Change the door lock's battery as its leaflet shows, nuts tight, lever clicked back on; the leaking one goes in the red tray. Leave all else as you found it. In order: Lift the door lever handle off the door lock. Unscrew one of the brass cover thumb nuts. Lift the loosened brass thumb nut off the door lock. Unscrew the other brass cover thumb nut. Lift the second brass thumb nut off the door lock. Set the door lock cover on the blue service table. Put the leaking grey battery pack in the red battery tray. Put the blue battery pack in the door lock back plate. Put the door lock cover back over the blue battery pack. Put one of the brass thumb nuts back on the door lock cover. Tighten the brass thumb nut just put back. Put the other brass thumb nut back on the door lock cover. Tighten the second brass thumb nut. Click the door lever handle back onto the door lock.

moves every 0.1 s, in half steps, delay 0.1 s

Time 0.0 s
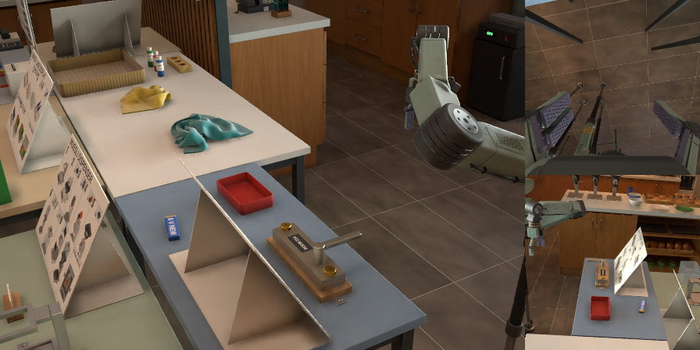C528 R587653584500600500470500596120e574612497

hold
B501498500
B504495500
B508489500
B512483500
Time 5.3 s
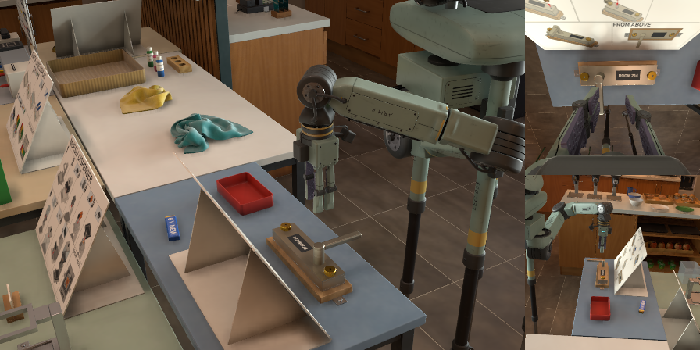C528 R516656515500600501456499590042e602619503

R496538451
R496532483
R498520498
hold
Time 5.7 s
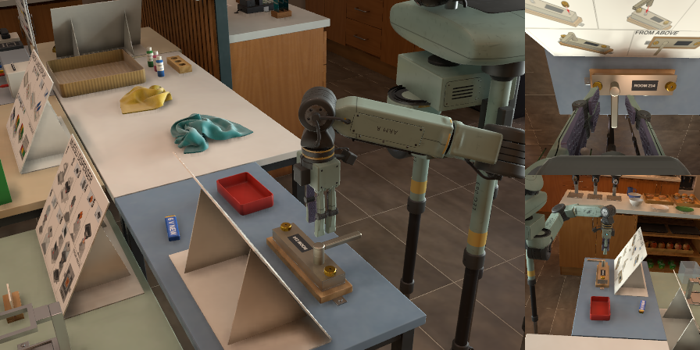C528 R516663509500600500456500590042e603623502

hold
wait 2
R499516504
R501534508502500502500
R503552510
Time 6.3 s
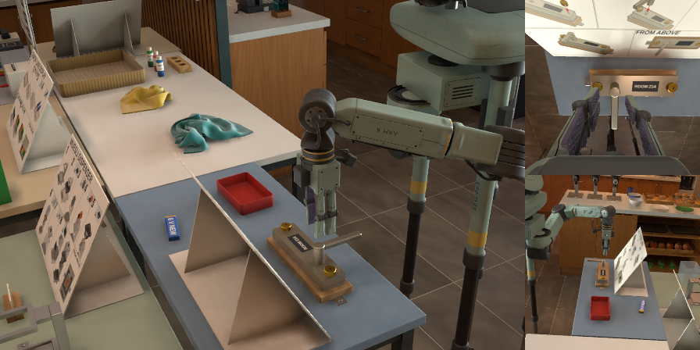C528 R516665509500600499456501590042e604625501

R503556508
R501554504
R502548502
R500540500
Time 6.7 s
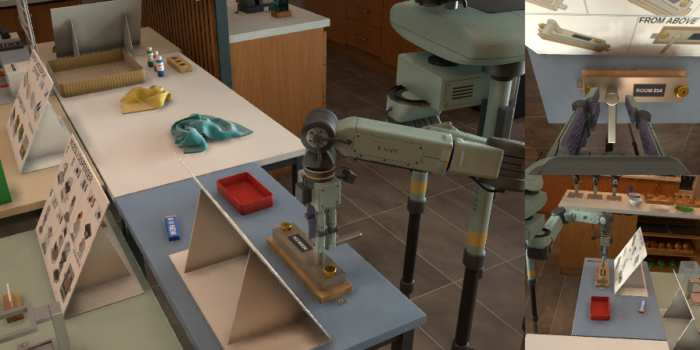C528 R516676511500600500455500590042e605631500

R500528500
R500516502
R500504500
hold
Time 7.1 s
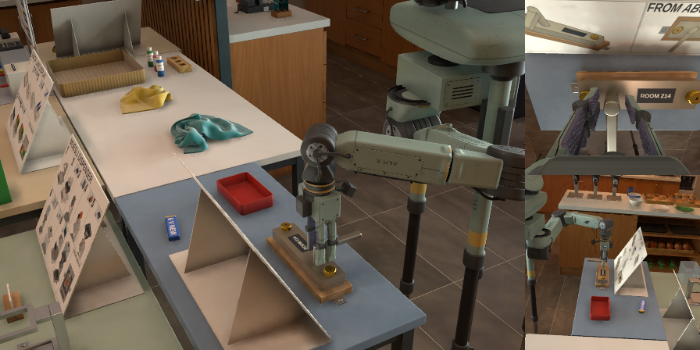C528 R516681511499600500455499590042e606633500

hold
R500500500
hold
hold
R500500500500500500473
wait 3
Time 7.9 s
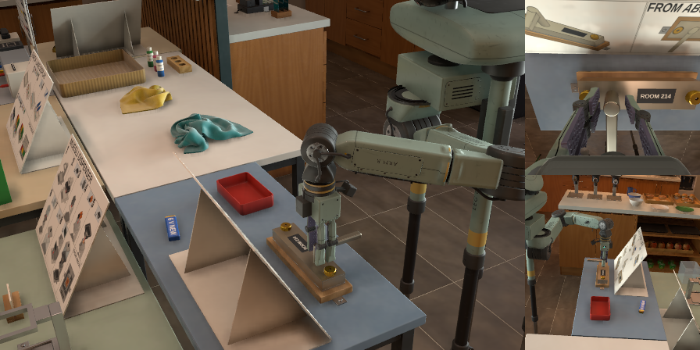C528 R516681511499600500455499590036e606633500

hold
hold
hold
hold
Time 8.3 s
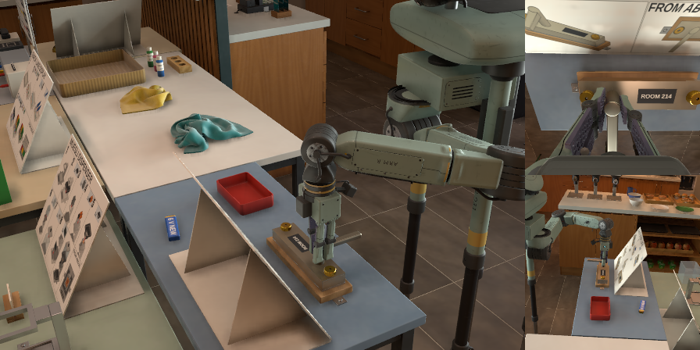C528 R516681511500600500455500589023e606633500

hold
R500500502500500500490
R500490502
R500474502e499480504
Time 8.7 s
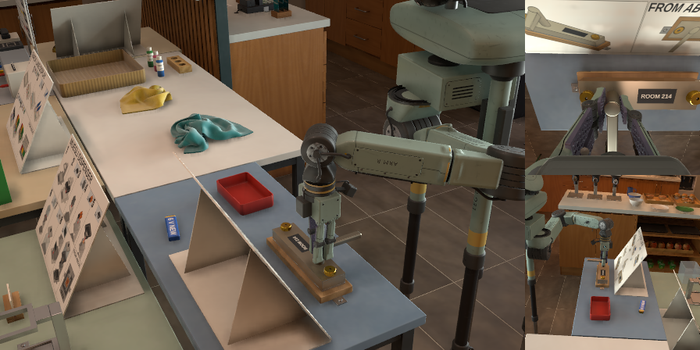C528 R516681511500600500455500589023e606633500

R502452498498498500500
R505438491498496502500
R518440468497486508500
R536452438492474515500
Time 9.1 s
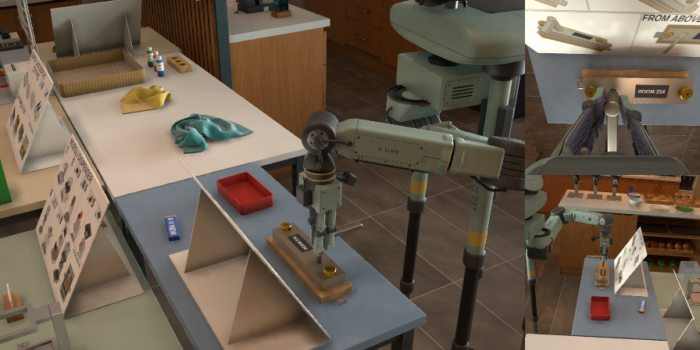C528 R517672509498600499453500589022e608627502

R554470414485466520500
R559490405483462522500
R556516409481462522500
R549544420482468518500
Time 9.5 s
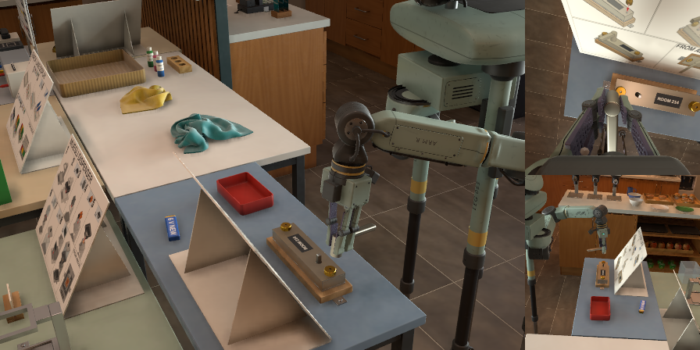C528 R528667491485598487433500574022e626632509

R536572440486476512500
R521590464491484507500
R511590481
R505570495
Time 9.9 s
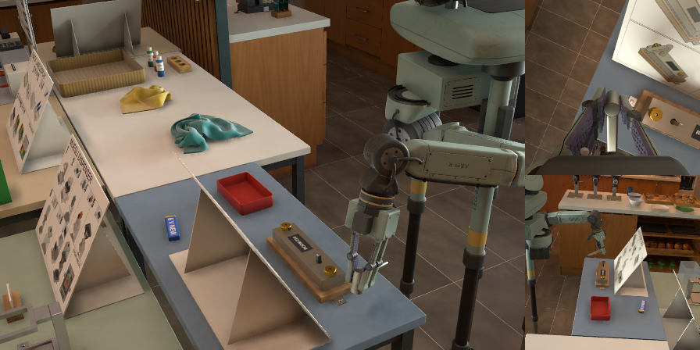C528 R535683480480595476422500562022e634642512

R502548500498500500500
R500534500
R500520500
hold
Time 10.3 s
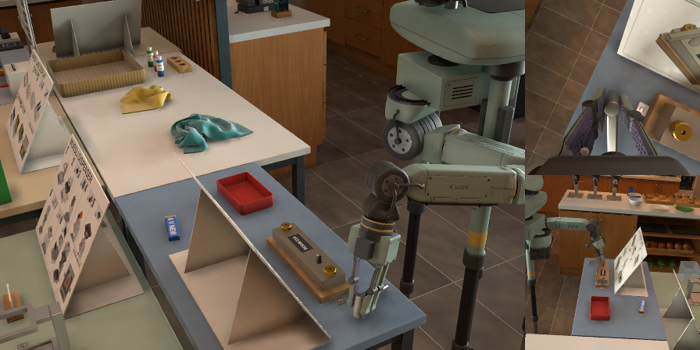C528 R535692480480595475422500562022e635646513

hold
hold
R498500502500500500511
hold
R500500500
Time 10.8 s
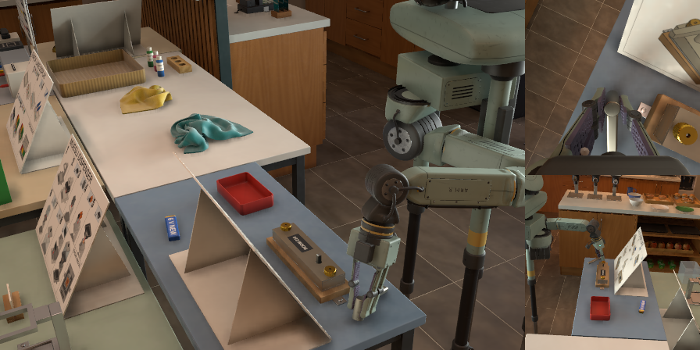C528 R535693480480595475422500562025e635646513

hold
R500498500
R500478500
R498454502502500500500
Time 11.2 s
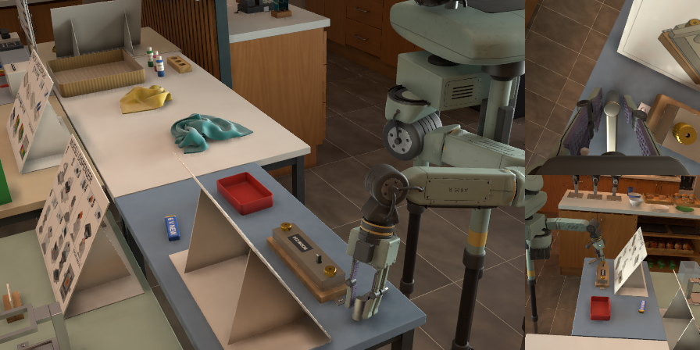C528 R535692480480595475422500562034e635645513

R492426513504508497500
R482412528509520491500
R465432552516538482500
R452466572521554475500
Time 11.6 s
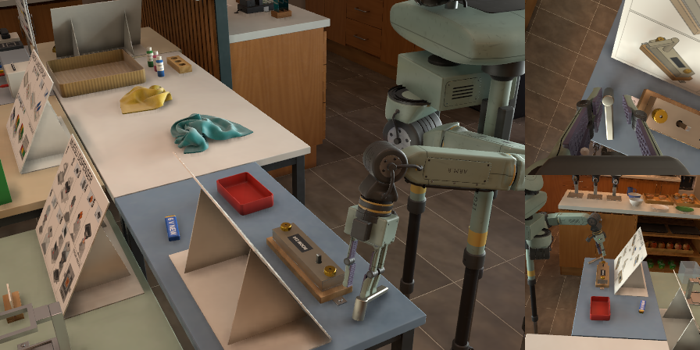C528 R532677484482596481428500569034e628636510

R447498578522560471500
R454518571518552472500
R470534544511534481500
R485542522505516491500
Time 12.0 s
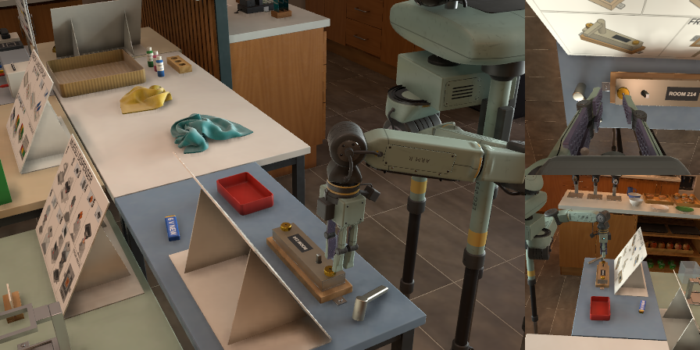C528 R522677499498600498460501592034e612633502

R497542508502506498500
R500534502
R500518500
R500506500
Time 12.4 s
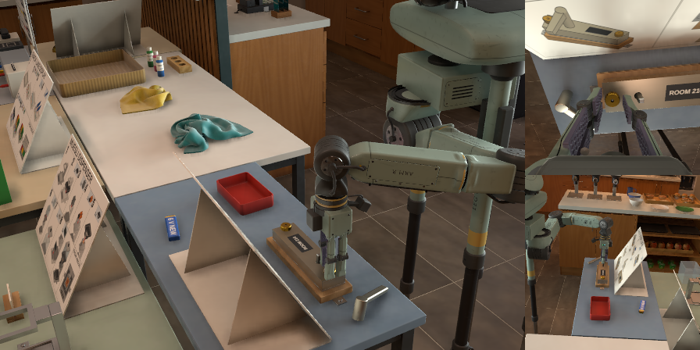C528 R521685501500600500465500594034e611636501

hold
hold
R500500500500500500483
hold
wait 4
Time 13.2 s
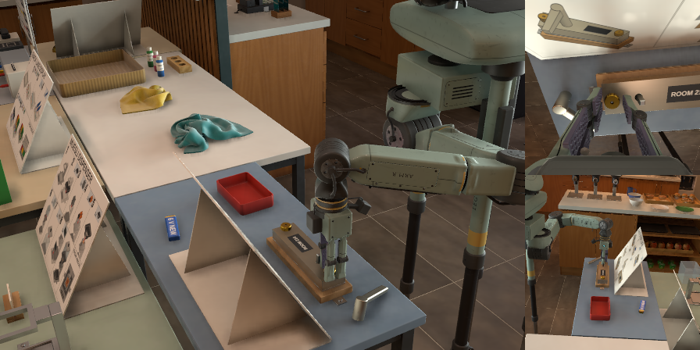C528 R521685501500600500464500593032e611636501

hold
hold
hold
hold
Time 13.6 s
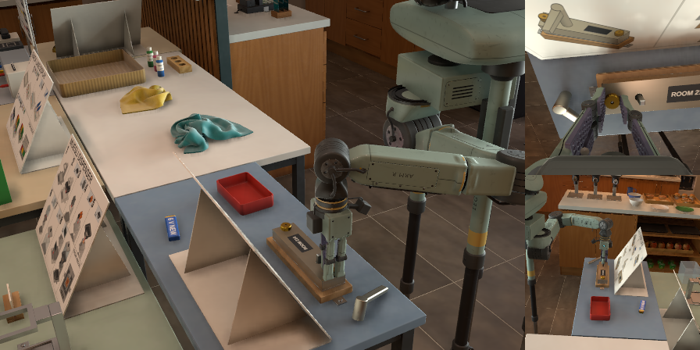C528 R522685501500600500464500593023e611636501

R500500500500500500492
hold
R500500500500480500500
R500500500500446500500
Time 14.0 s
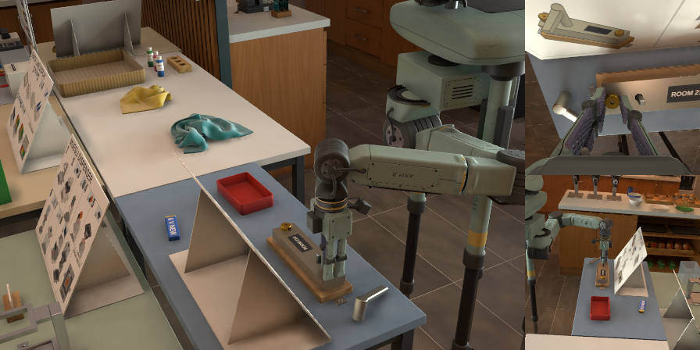C528 R522685501500600500460500592023e611636501

R500500500500416500500
R500498500500396500500
R500498500500388500500
R500498500500384500500e503462510
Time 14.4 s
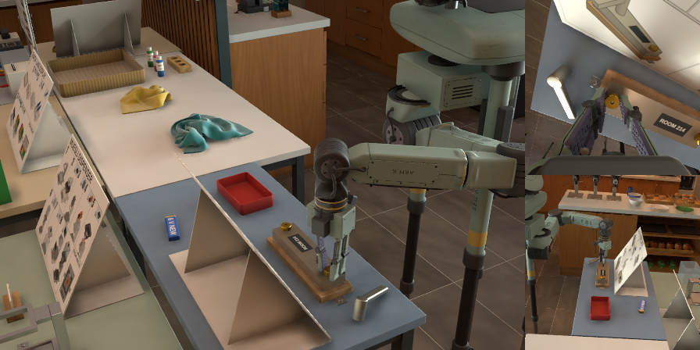C528 R521685500500600500410500543023e612631502

R500498500500388500500
R500498500500386500500
R500498500500386500500
R500498500500386500500
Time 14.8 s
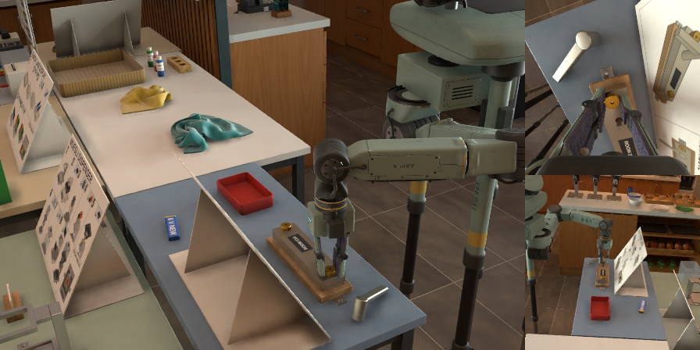C528 R521685500500600500407500463023e612623504

R500498502500384502500e501484506
R500496502500386502500e502494502
R500496502500386500500e500498500
R500496502500386500500e500506498
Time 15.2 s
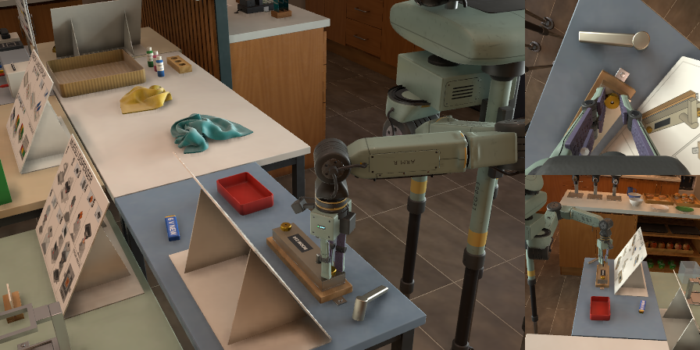C528 R522685500500600500465500406023e612621505

R500496502500384500500
R500496502500384502500e500504500
R500496502500386502500
R498496502500386500500e500504498
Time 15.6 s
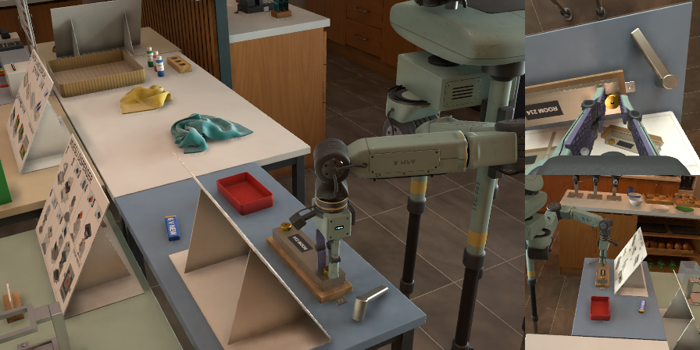C528 R522685500500600500546500411023e612621506

R498496500500384500500e498504498
R498494500500386500500
R498494500500386502500e500500500
R498494500500386502500e500500500
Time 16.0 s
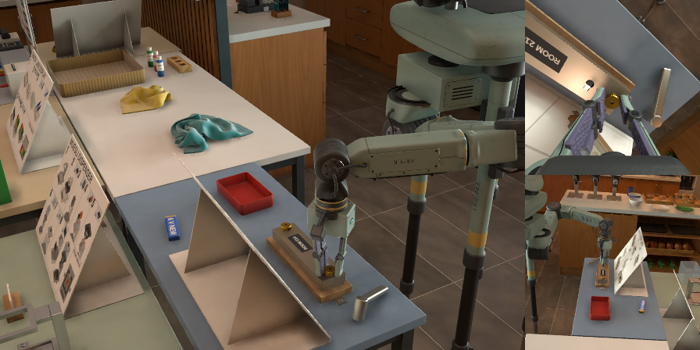C528 R522685501500600500597500476023e612620506

R498494500500386500500e501508496
R498494500500384500500e500500500
R498494500498392500500e500492502
R498494500498410500500e500504498
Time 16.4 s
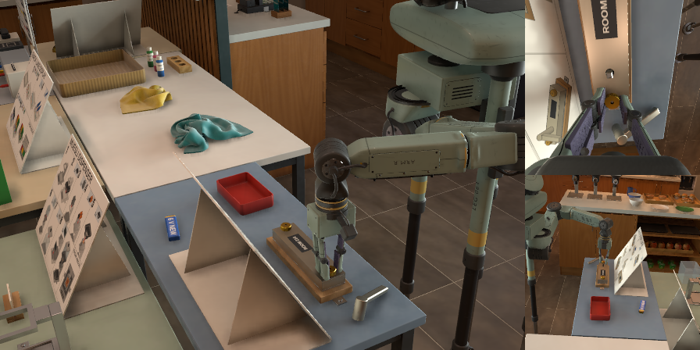C528 R522685501500600500584500554023e612620506

R498494500500438500500e501510496
R498494500500470502500
hold
hold
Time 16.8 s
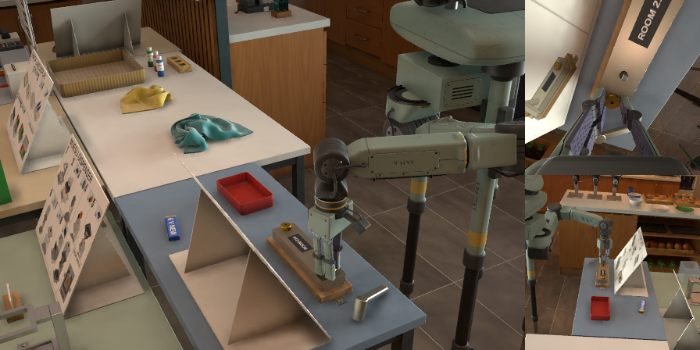C528 R522685501500600500565500576023e612622505

R500494500500502500510
hold
hold
hold
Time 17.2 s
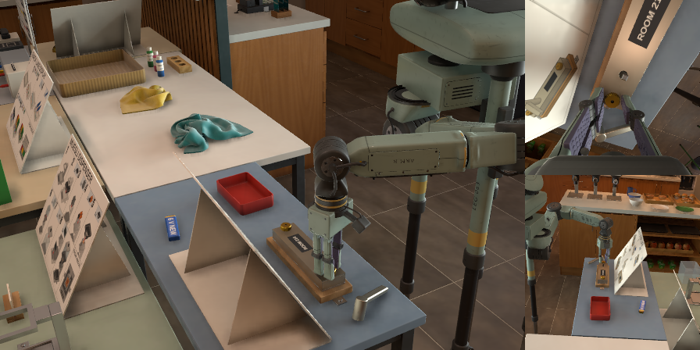C528 R522684501500600500566500575033e612621505

R500502500500506500500
R500500500500538500500
R500500500500574500500
R500500500500600500500
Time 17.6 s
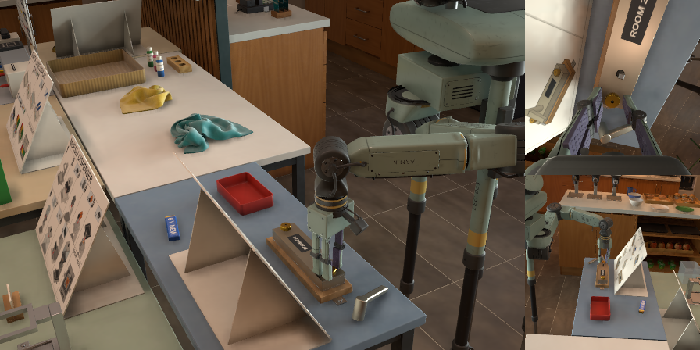C528 R522684501500600500584500555033e612624504

R500502500500612500500e500540488
R500502500500618500500
R500502500500620500500
R500500500500620500500
